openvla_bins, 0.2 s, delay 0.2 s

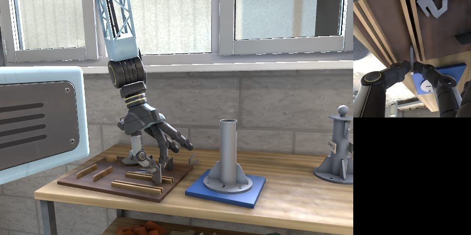R -55 135 785, 31 95 4, 63 -23 74, 0, tips 0 -14 175, 30 122 159, 0 10 177, -30 122 159. Camera 340, -2 -98 -18

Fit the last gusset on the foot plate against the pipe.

136 110 118 128 103 123 0 128 128 128 128 124 131 128 128 128 128 124 131
